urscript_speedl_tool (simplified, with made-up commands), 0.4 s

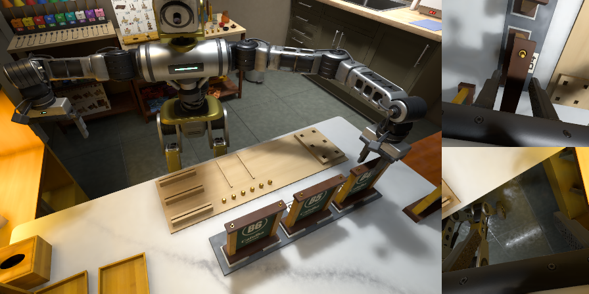R -495 479 533, 0 100 0, -99 0 -16, 110. L 451 550 462, 0 100 0, -40 0 91, 42. Base. Camera 1512, -1 71 71, 100 1 0

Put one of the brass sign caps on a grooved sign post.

right: speedl(in_tool([0.000, 0.000, 0.000, 0.00, 0.00, 0.00]), a=5)
right: rq_move(0)
left: speedl(in_tool([0.092, 0.077, -0.071, 0.00, 0.00, 0.00]), a=5)
left: rq_move(158)
set_base([0.000, 0.000, 0.000])
